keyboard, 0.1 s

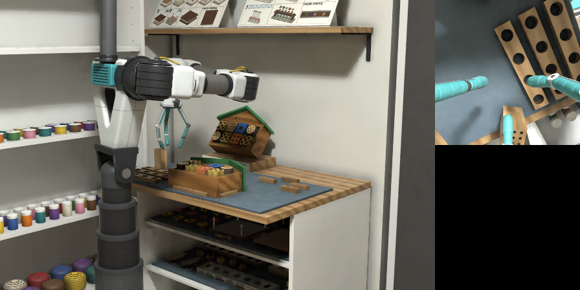R -183 410 2314, -4 100 1, -98 -4 18, 63, tips 0 -38 200, 33 19 199, -33 19 200. Base. Camera 1370, 0 18 98, 100 0 0

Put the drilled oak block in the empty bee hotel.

> a9 f2 w19 e2
